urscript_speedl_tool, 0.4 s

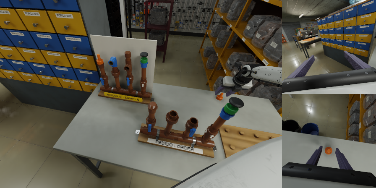R 530 559 562, 8 93 36, 98 0 -21, 57. L -583 364 38, -57 21 79, 81 0 58, 128. Base. Head -24 45. Camera 607, 0 71 71, 100 0 0

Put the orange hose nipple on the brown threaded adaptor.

speedl(in_tool([-0.026, -0.001, 0.063, 0.00, 0.00, 0.00]), a=5) # right
rq_move(141) # right
speedl(in_tool([0.000, 0.000, 0.000, 0.00, 0.00, 0.00]), a=5) # left
rq_move(0) # left
set_base([0.000, 0.000, 0.000])
set_head([0.00, 0.00])
